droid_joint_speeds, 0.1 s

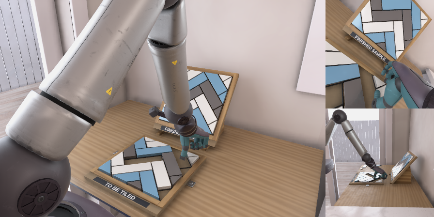R joints 19 45 13 108 37 -11 -43, 582 -61 25, 0 0 -100, 99 -15 0, 29, tips 16 16 107, 16 78 108, 6 44 74, -10 40 66, -21 39 60. Torso joints 735. Base. Camera -101 -276 501, 83 38 -40, 42 -91 0

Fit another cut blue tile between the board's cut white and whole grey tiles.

[-0.26, -0.15, 0.03, 0.04, -0.06, 0.17, -0.09, 0.69, 0.000, 0.000, 0.000, 0.000, 0.000, 0.000, 0.000, 0.000, 0.000, 0.000, 0.000, 0.000, 0.000, 0.000, 0.000, 0.000, 0.000, 0.000, 0.00]
